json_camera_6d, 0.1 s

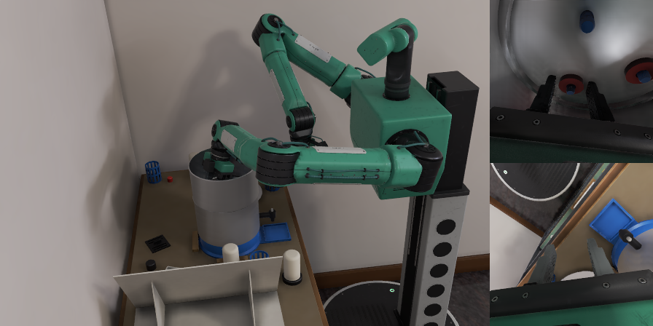R 190 41 1755, 7 86 51, -59 44 -68, 45. L -109 96 1690, -24 92 30, 57 39 -72, 45. Base. Camera 1150, -6 -86 -51
{"right": {"position": [0.190, 0.041, 1.755], "rotation": [0.807, 0.253, -0.534, -0.587, 0.444, -0.677], "gripper": 0.045}, "left": {"position": [-0.109, 0.096, 1.690], "rotation": [0.782, 0.006, 0.623, 0.573, 0.386, -0.723], "gripper": 0.045}, "base": [0.000, 0.000, 0.000]}

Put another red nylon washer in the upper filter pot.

{"right": {"position": [0.190, 0.041, 1.755], "rotation": [0.807, 0.253, -0.534, -0.587, 0.444, -0.677], "gripper": 0.045}, "left": {"position": [-0.110, 0.087, 1.685], "rotation": [0.782, 0.007, 0.624, 0.573, 0.387, -0.722], "gripper": 0.050}, "base": [0.000, 0.000, 0.000]}
